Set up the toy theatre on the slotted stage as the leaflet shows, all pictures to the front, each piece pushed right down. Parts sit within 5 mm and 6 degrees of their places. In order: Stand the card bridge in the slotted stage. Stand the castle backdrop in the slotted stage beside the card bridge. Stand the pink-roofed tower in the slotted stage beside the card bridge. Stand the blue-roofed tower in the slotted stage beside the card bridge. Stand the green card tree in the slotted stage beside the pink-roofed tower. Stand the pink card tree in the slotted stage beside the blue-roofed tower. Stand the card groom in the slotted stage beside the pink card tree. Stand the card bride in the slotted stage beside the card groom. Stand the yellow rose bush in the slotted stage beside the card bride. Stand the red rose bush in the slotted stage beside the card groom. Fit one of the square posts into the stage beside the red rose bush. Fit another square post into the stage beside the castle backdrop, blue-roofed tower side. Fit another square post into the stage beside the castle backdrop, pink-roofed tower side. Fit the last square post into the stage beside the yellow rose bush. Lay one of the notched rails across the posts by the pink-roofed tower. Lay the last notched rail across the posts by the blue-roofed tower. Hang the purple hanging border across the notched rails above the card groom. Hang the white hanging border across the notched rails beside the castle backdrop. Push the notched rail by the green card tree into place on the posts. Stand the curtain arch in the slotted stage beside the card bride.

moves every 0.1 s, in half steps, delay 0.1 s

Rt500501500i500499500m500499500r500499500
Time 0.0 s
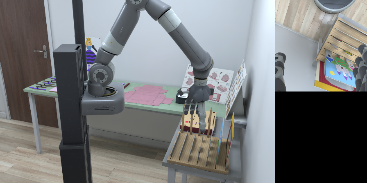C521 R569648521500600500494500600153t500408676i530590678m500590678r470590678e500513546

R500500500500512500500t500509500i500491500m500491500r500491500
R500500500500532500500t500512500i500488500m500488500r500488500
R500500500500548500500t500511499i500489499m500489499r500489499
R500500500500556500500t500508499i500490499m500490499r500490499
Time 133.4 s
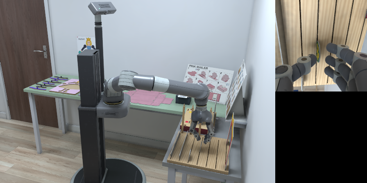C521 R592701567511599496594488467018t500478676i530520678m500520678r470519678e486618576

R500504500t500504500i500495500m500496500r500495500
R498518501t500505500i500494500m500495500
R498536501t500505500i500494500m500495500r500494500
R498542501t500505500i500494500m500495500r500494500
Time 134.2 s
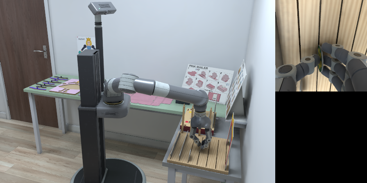C521 R591710568511599496594488467000t500487677i530508679m500510679r470509679e487622575

Rt500510495i500495497m500496498r500494497
Rt500517491i500491496m500492496r500490495
Rt500519490i500491495m500491495r500489494
R500496500t500519491i500491496m500490496r500488495
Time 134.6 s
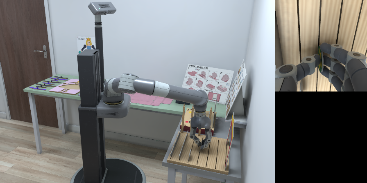C521 R591711568511599496594488467000t500488675i530506677m500509678r470509678e487622575

R500478500e496496500
R501456502i500492497
R501432506m500490496
R503410512t500513494i500494498m500493497r500493497
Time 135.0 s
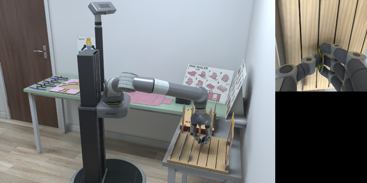C521 R591701568511599496594488467000t500489675i530507678m500509678r470507678e486618576

R501400522r500494497e493452523
R502398531499500498500i500493497m500492497e493456523
R503402540t500516493i500491496m500491496r500493497
R504406554t500517492i500490496m500490496r500492497
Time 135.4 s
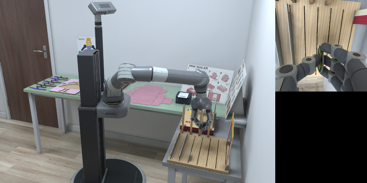C521 R592679575512599495593487467000t500488675i530507678m500509678r470507677e485607582

R507412563499500498500t500518491i500490495r500491496
R507418568t500516492i500491496r500492497e499462531
R506424578501500497500t500515493m500491496r500493497
R507434584500500496500t500514494i500493497m500492497r500494498
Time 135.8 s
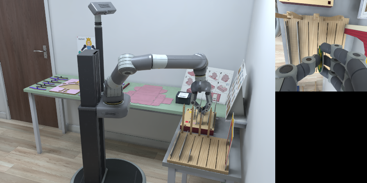C521 R593658592515599495593484467000t500488675i530507678m500509678r470507678e485597590

R508446593499500494500t500513494m500493497e504468530
R509458599499500494500e506474526
R509474602498500492500i500494497e507480524
R509486606497500490500e508484521
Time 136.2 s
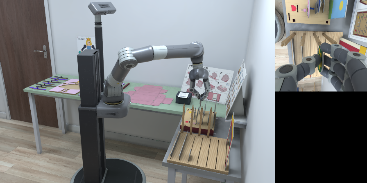C521 R595650615521598492592478467000t500488675i530507678m500510678r470507678e485591596

R507500607497500490500e513488518
R509512606498500489500e517490518
R508524604498500489500e522494517
R508532604497498490500i500492497m500492496e529498518
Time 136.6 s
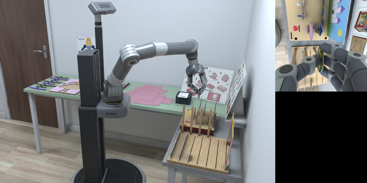C521 R597653636527596490590471467000t500488675i530507678m500510678r470507678e489588601

R509538602498498492500t500516493m500491496r500492497e535500521
R509542599499500491500t500514493m500492496r500494497e539502523
R507546595499500491500t500516493m500491496r500493497e546506527
R508554593t500517491i500490496m500490495r500492496e551508528
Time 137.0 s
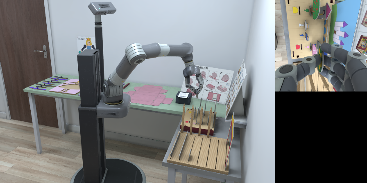C521 R599662658533594488588465468000t500489675i530508678m500510678r470507678e498588607

R508562588500500496500t500518491m500489495r500491496e557514529
R508570581500500496500
R506578573
R504584562501498497500e557530527
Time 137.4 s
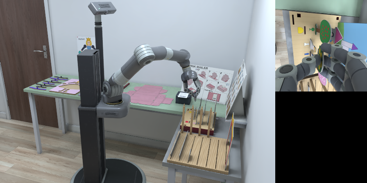C521 R601680678535593487587463468000t500489675i530507678m500509678r470507677e512592614

R503588549e553536520
R503584537e549538516
R502566520e535530508
R499546505e519520501
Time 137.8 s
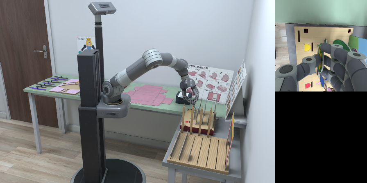C521 R602697685536593487587462469000t500489675i530507678m500509678r470507677e522599618

R497522499e508512498
Rt500513494i500493497m500492497r500495498e502504499
Rt500512494
hold
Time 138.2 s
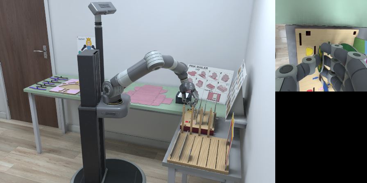C521 R602699685536593488587462469000t500489675i530507678m500510678r470507678e523601618

R500500500498500497500
R495506503495498487500
R489512504490494478500
R486514504488492475500
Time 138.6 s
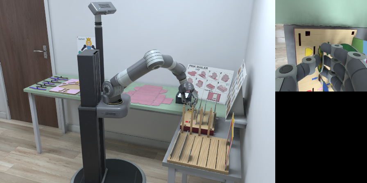C521 R601700686547587484583451474000t500488675i530507678m500510678r470507678e522598620

R486514504489492474500e497486518
R485514506489494474500e501490522
R485514506490494476500e505490527
R487510505494496485500
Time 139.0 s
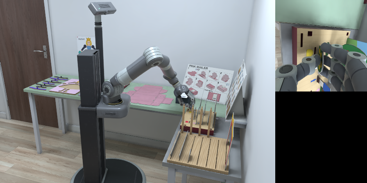C521 R598703687563575480573434482000t500488675i530507678m500510678r470507678e522595625

R489508502497498495500
R489508502
R490506503501500502500
R500502500505500513500
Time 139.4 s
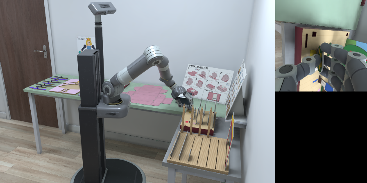C521 R596704687563575480573434483000t500488675i530507678m500509678r470507678e523595626

R511496496509500527500
R517494493511500531500
R519496493511500531500t500515493i500492497m500491496r500494498
R519496493510500529500t500514494i500493497
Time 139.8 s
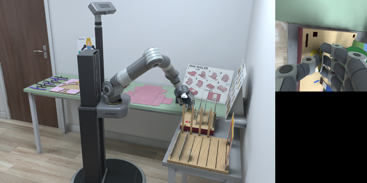C521 R599703686544589487586454478000t500488675i530507678m500509678r470507678e522598620

R519498493511500526500t500516493i500492497m500490496
R519500493509500523500t500517491i500491496m500489495r500493497
R518500494507500519500t500518491i500490496r500492497
R511500496504500511500
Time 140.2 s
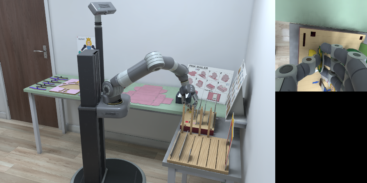C521 R602703685530595492592469476000t500489675i530507678m500509678r470507678e525603618

hold
Rt500516492i500491496r500493497
Rt500512495i500494498m500491497r500495498
hold
Rm500491496
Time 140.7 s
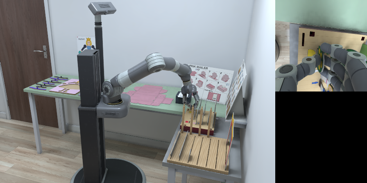C521 R602703685528596493592471476000t500489675i530507678m500510678r470507678e525604617

R500504500499500498500i500493497
R500506500498500497500e502504496
R500510500499500494500t500514494
R502512499498500492500t500515492i500492496m500490495r500494497
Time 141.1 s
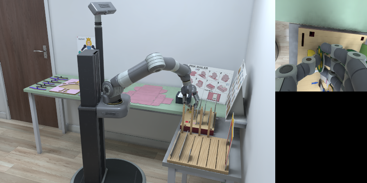C521 R602704685530595492592469476000t500489675i530507678m500510678r470507678e525604617

R500512500496500493500t500517492i500490496m500488495r500492497
R500512500496500493500t500518491m500488494
R502512499498500492500i500490496
R502510499498500492500m500487494r500492496
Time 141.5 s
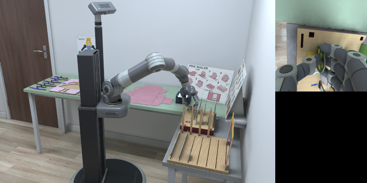C521 R603706685536593490590462477000t500489675i530507678m500510678r470507678e525603618

R502510499
R502510499499500498500
hold
hold
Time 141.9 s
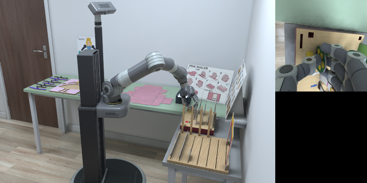C521 R603706685538592489589460477000t500490674i530507678m500510678r470508678e525603618

Rt500508496i500495498m500493497r500495498
Rt500499500i500499500m500499500r500499500
Rt500498500i500501500m500501500r500501500
Rt500497500i500503500m500503500r500503500
Rt500496500i500504499m500504499r500504499
Rt500493501i500509500m500506500r500508500
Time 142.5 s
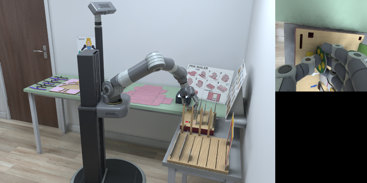C521 R603707685538592489589460477004t500486674i530511678m500514678r470510678e525603618

Rt500492501i500509499m500504500
Rt500494501i500506500
Rt500498501i500502500
hold
